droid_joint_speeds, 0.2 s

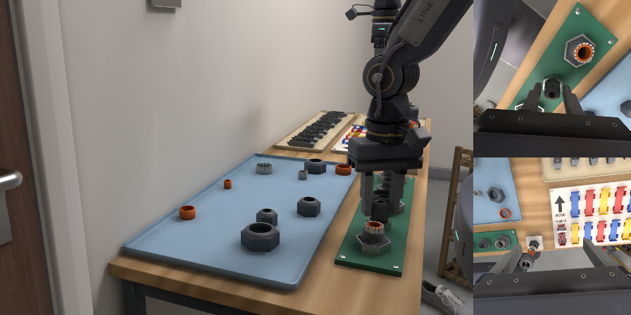R joints 4 3 -16 95 -19 75 -16, 371 -404 1056, 1 0 -100, 0 -100 0, 110. L joints -63 35 -39 130 9 31 140, 301 72 870, -1 -2 -100, 86 51 -1, 38. Torso joints 490. Base. Camera 240 806 1164, 39 -88 -28, -91 -41 -1

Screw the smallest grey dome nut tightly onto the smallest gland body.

[0.00, 0.00, 0.00, 0.00, 0.00, 0.00, 0.00, 0.00, -0.01, 0.01, -0.01, 0.00, 0.01, 0.00, 0.04, 0.82, 0.000, 0.000, 0.000, 0.00]
